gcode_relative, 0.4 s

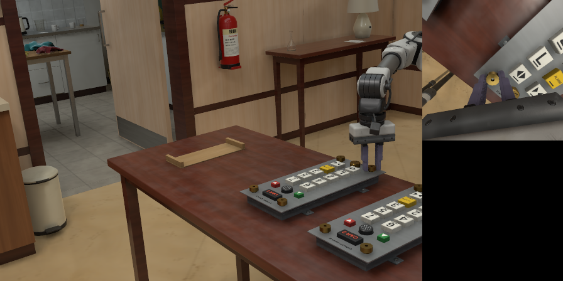R 531 -139 50, 0 0 -100, 96 -28 -1, 24. Base. Camera 1336 1007 585, -28 -91 -30, -95 32 -8

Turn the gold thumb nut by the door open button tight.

G91 G1 X0.0 Y0.0 Z0.0 A0.0 B0.0 C-0.2 S38.6
